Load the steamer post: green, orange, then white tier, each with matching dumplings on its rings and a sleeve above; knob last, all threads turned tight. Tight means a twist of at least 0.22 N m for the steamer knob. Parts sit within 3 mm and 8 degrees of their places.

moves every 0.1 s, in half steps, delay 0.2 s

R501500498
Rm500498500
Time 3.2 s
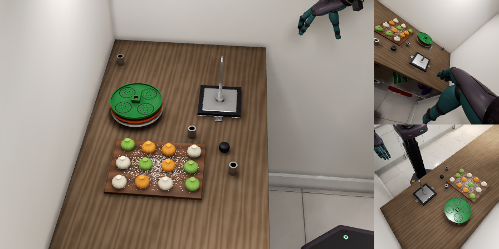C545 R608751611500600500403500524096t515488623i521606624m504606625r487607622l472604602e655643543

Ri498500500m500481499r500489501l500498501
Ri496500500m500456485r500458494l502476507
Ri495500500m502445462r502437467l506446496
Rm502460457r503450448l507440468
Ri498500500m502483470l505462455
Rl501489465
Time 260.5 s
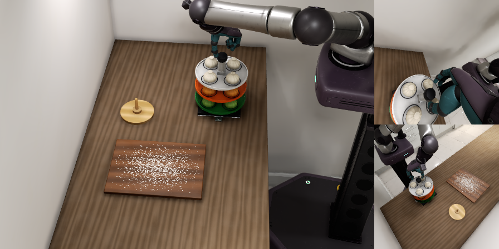C545 R531764607500600501577500564050t514514624i524579625m506579625r490540566l479539559e582694538

R591440490e582456480
R610454490e597460475
R617468489
R607480490l500500501
R582488492
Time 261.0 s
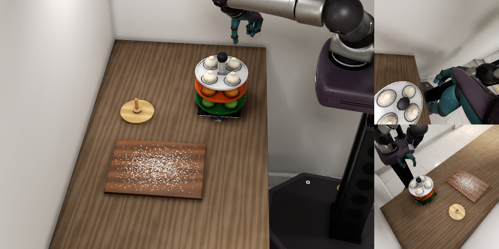C545 R549749605499600500577500564050t514514624i524579625m506579625r490540566l479539559e598683535

R554494496
R527498498
hold
hold
hold
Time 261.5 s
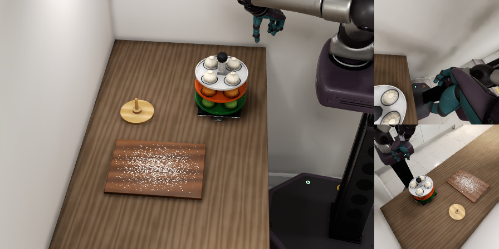C545 R563747603500600500577500564050t514514624i524579625m506579625r490540566l478539560e614679533

hold
hold
hold
hold
hold
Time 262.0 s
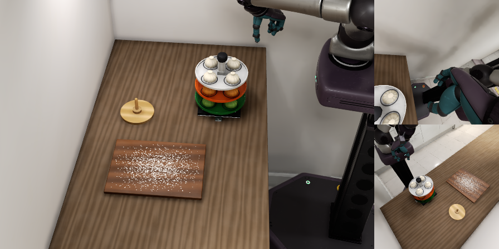C545 R563747603500600501577500564050t514514624i524579625m506579625r490540566l478539560e613679532

hold
hold
hold
hold
hold
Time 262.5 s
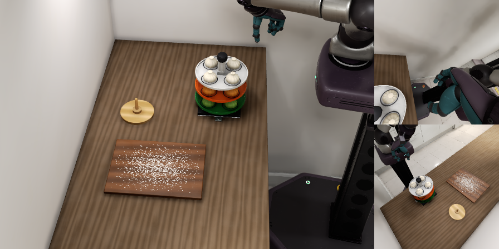C545 R563747603500600501577500564050t514514624i524579625m506579625r490540566l478539560e613679532

done
